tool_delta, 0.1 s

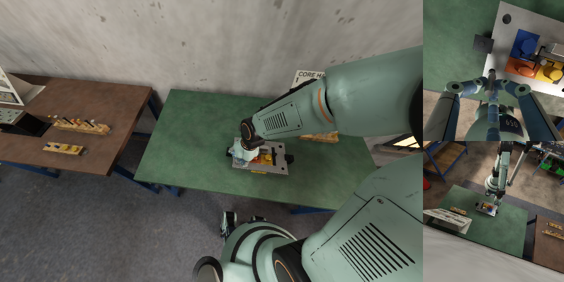R 130 581 242, -1 100 4, 92 2 -39, 8, tips 0 -20 147, 7 4 145, -7 4 146. Base. Camera 1506, 0 87 50, 100 0 0

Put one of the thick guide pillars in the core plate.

R502501504503498500492t500520490i485487488m516486487 B500500500
